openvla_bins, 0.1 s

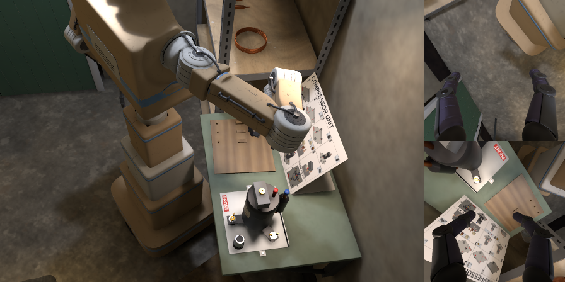R 180 -5 1309, -4 54 84, -79 -53 31, 69, tips 0 -43 146, 0 43 146. L -431 -243 1875, -2 47 88, -13 87 -47, 126, tips 0 74 146, 0 -73 147. Base. Camera 2181, 4 -55 -84

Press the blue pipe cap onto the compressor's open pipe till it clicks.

done
